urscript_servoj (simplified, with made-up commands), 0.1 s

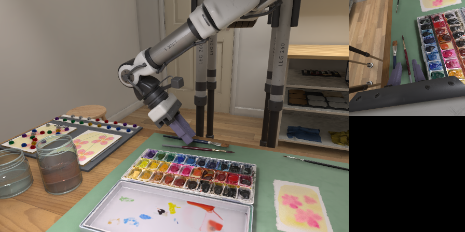R joints -15 101 121 114 86 97 -7, 588 -98 44, -2 65 -76, 100 4 0, 28. Torso joints 625. Base. Camera 1180 48 350, -88 -28 -37, -29 96 -3
servoj([-0.2629, 1.7678, 2.1062, 1.9919, 1.5034, 1.7009, -0.1249])
rq_move(191)
set_torso([0.625])
set_base([0.000, 0.000, 0.0000])

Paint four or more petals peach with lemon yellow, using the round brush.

servoj([-0.2609, 1.7586, 2.1171, 1.9878, 1.5151, 1.6938, -0.1257])
set_base([0.000, 0.000, -0.0001])
